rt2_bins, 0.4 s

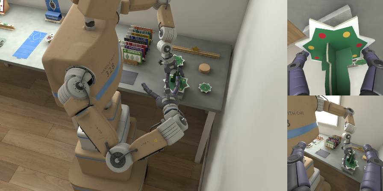R 329 -89 390, -36 93 -7, 93 36 5, 126, tips 0 -74 146, 0 74 147. L 387 218 64, 35 -21 -91, 53 85 1, 115, tips 0 67 147, 0 -65 148. Base. Camera 400 -906 1293, -11 63 -77, 98 17 0

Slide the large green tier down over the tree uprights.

0 128 128 128 128 128 128 0 128 128 128 128 128 128 128 129 127 128 128 128 12 128 145 126 128 104 126 128 128 128
